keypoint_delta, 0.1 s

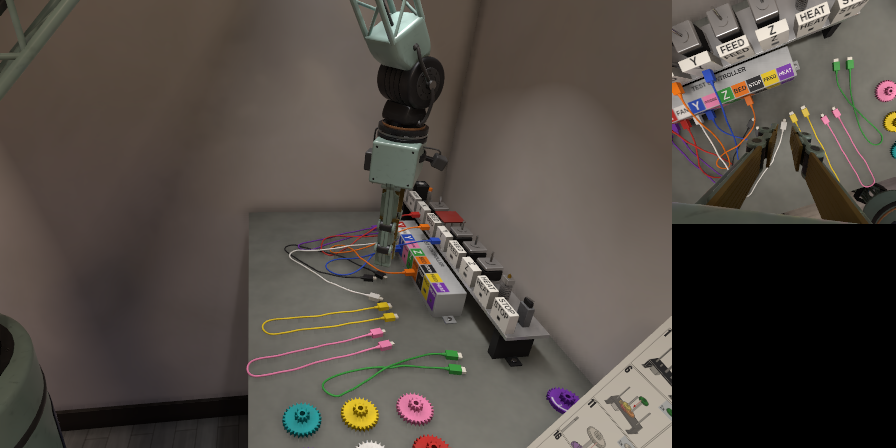R 135 449 778, 0 100 0, -32 0 -95, 26. Base. Camera 573, 3 45 89, 100 -8 0

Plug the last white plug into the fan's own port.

R499502500499500500499500500 B500500500
